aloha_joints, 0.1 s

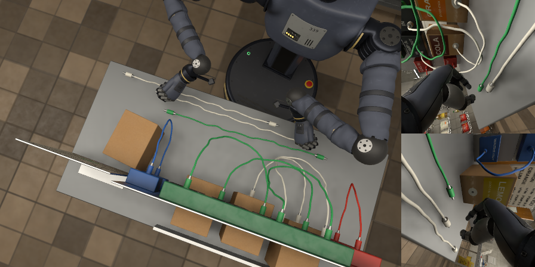R joints 18 60 -44 127 -4 -88 27, 464 -379 72, 13 -73 -67, 98 18 0, 14, tips 15 27 124, 15 67 126, 6 44 74, -10 40 66, -22 39 60. L joints 92 21 -133 131 53 -115 111, 361 243 72, -12 73 -67, -99 -17 0, 6, tips 15 -31 124, 15 -61 126, 6 -43 74, -10 -40 66, -21 -39 60. Torso joints 607. Base. Camera 714 -31 1345, -13 -10 -99, -49 87 -2
[1.614, 0.368, -2.318, 2.287, 0.932, -2.007, 1.929, 0.06, 0.015, -0.031, 0.124, 0.015, -0.061, 0.126, 0.006, -0.043, 0.074, -0.010, -0.040, 0.066, -0.021, -0.039, 0.060, 0.308, 1.043, -0.762, 2.221, -0.074, -1.542, 0.464, 0.15, 0.015, 0.027, 0.124, 0.015, 0.067, 0.126, 0.006, 0.044, 0.074, -0.010, 0.040, 0.066, -0.022, 0.039, 0.060, 0.607, 0.000, 0.000, 0.000]

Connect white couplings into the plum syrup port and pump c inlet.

[1.611, 0.367, -2.320, 2.284, 0.930, -2.006, 1.929, 0.09, 0.015, -0.029, 0.124, 0.015, -0.064, 0.126, 0.006, -0.043, 0.074, -0.010, -0.040, 0.067, -0.021, -0.039, 0.060, 0.307, 1.042, -0.763, 2.218, -0.076, -1.539, 0.465, 0.15, 0.015, 0.027, 0.125, 0.015, 0.068, 0.126, 0.006, 0.043, 0.074, -0.010, 0.040, 0.066, -0.021, 0.039, 0.060, 0.607, 0.000, 0.000, 0.000]
